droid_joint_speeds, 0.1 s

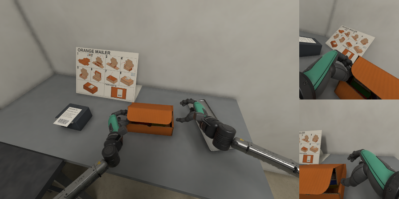R joints 16 61 -45 120 -17 -37 123, 501 -166 983, 51 55 -66, 86 -40 32, 69, tips 15 5 124, 23 88 126, 7 89 125, -10 40 66, -21 39 60. L joints 7 27 -42 102 -59 -43 149, 526 84 942, 76 -54 -37, -64 -71 -28, 2, tips 19 -37 123, 25 -57 126, 7 -51 125, -10 -43 56, -22 -42 51. Torso joints 358. Base. Head -2 40. Camera 98 -4 1423, 74 -3 -67, -4 -100 0

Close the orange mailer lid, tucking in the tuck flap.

[0.65, 0.36, -0.43, -0.13, 0.93, 0.64, -0.81, 0.29, 0.000, 0.000, 0.000, 0.000, 0.000, 0.000, 0.000, 0.000, 0.000, 0.000, 0.000, 0.000, 0.000, 0.000, 0.000, 0.00, 0.00, 0.00, 0.00, 0.00, 0.00, 0.00, 1.00, 0.000, 0.000, 0.000, 0.000, 0.000, 0.000, 0.000, 0.000, 0.000, 0.000, 0.000, 0.000, 0.000, 0.000, 0.000, 0.000, 0.000, 0.000, 0.00, 0.00, 0.00]
